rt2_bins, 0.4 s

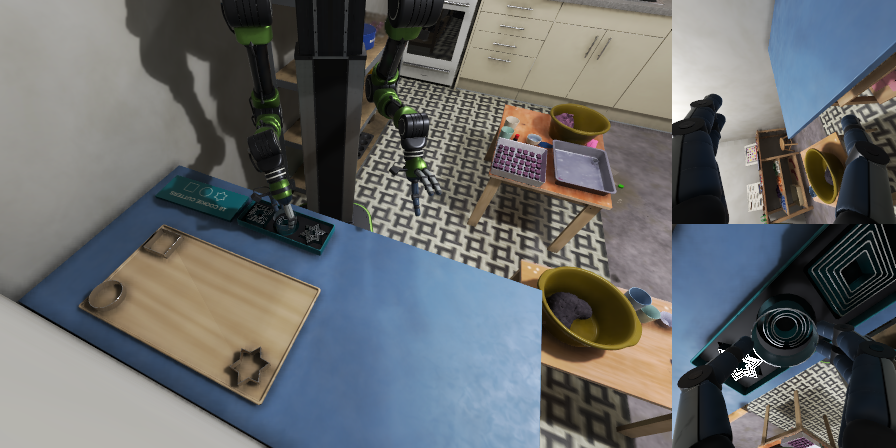R 402 -154 865, 0 1 -100, -87 -48 0, 68, tips 0 -43 146, 12 42 147, -12 42 146. L 422 274 941, 94 14 -32, -31 -5 -95, 126, tips 0 75 145, 12 -74 147, -12 -74 147. Base. Camera 1058 -22 1612, -64 3 -77, 3 100 1

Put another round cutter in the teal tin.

0 127 128 111 127 127 128 148 128 128 128 128 128 128 128 128 128 128 128 128 128 128 128 0 128 128 128 128 128 128 128 128 128 128 128 128
